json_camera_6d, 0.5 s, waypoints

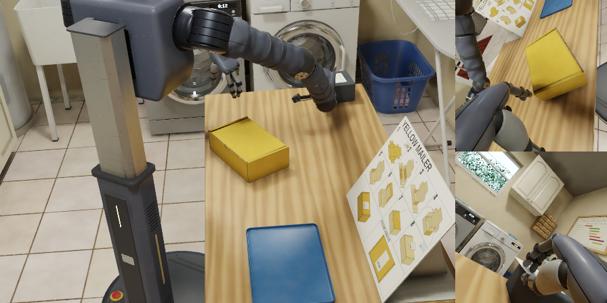R 343 -258 2196, 11 8 99, 0 -100 8, 8, tips 15 35 125, 24 59 125, 6 58 126, -10 40 66, -22 39 60. L -12 -220 2030, 2 79 61, -71 -42 57, 96, tips 15 12 123, 24 -104 125, 6 -106 125, -10 -40 66, -22 -39 60. Base. Camera 1084, -7 -84 -55
{"right": {"position": [0.343, -0.258, 2.196], "rotation": [-0.994, 0.007, 0.112, 0.002, -0.997, 0.079], "gripper": 0.008, "thumb": [0.015, 0.035, 0.125], "index": [0.024, 0.059, 0.125], "middle": [0.006, 0.058, 0.126], "ring": [-0.010, 0.040, 0.066], "little": [-0.022, 0.039, 0.060]}, "left": {"position": [-0.012, -0.220, 2.030], "rotation": [-0.708, 0.443, -0.550, -0.706, -0.421, 0.569], "gripper": 0.096, "thumb": [0.015, 0.012, 0.123], "index": [0.024, -0.104, 0.125], "middle": [0.006, -0.106, 0.125], "ring": [-0.010, -0.040, 0.066], "little": [-0.022, -0.039, 0.060]}, "base": [0.000, 0.000, 0.000]}

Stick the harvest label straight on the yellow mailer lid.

{"right": {"position": [0.344, -0.276, 2.186], "rotation": [-0.994, 0.006, 0.113, 0.003, -0.997, 0.080], "gripper": 0.000, "thumb": [0.016, 0.046, 0.122], "index": [0.023, 0.052, 0.124], "middle": [0.006, 0.053, 0.124], "ring": [-0.010, 0.040, 0.065], "little": [-0.021, 0.039, 0.059]}, "left": {"position": [-0.012, -0.206, 2.022], "rotation": [-0.899, 0.292, -0.326, -0.437, -0.564, 0.701], "gripper": 0.096, "thumb": [0.015, 0.012, 0.123], "index": [0.024, -0.106, 0.125], "middle": [0.006, -0.106, 0.125], "ring": [-0.010, -0.041, 0.066], "little": [-0.021, -0.039, 0.060]}, "base": [0.000, 0.000, 0.000]}
